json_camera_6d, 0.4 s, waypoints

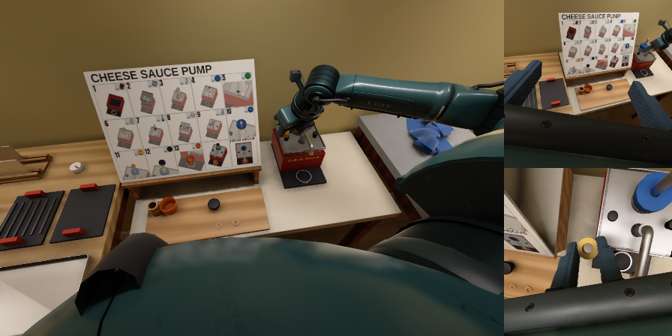R 97 -108 638, -20 27 94, 87 -38 30, 23. L -378 39 111, 20 -46 87, 97 23 -10, 110. Base. Head -25 52. Camera 643, 0 -62 -79
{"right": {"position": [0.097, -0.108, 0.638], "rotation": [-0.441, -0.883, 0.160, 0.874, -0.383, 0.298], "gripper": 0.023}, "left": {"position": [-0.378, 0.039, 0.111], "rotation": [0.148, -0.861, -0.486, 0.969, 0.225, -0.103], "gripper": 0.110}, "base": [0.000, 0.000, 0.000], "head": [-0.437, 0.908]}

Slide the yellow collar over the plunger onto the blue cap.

{"right": {"position": [0.160, -0.205, 0.669], "rotation": [-0.372, -0.911, 0.180, 0.914, -0.325, 0.244], "gripper": 0.013}, "left": {"position": [-0.378, 0.039, 0.111], "rotation": [0.148, -0.861, -0.486, 0.969, 0.225, -0.103], "gripper": 0.110}, "base": [0.000, 0.000, 0.000], "head": [-0.437, 0.908]}
